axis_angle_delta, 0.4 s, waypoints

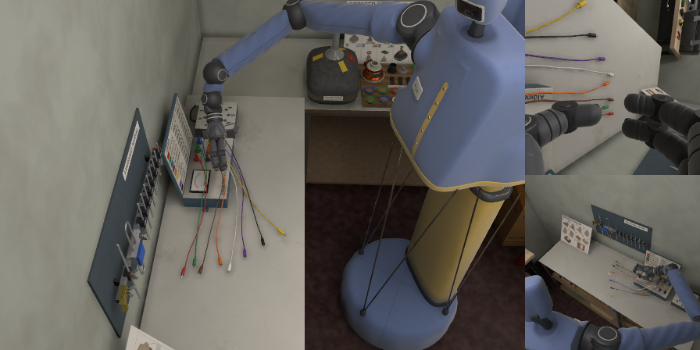R 764 -211 1009, 6 82 -56, 15 55 82, 22, tips 0 -23 158, 15 21 160, -15 22 160. Base. Camera 898 1048 2503, -14 -62 -77, -97 24 -2

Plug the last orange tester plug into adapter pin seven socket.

position: 1.7 7.8 -1.2; rotation: -0.42 -0.49 0.76 32.7; gripper: 2.2; thumb: 0.0 0.0 0.0; index: 0.0 0.1 0.0; middle: 0.0 0.0 0.0
base: 0.0 0.0 0.0
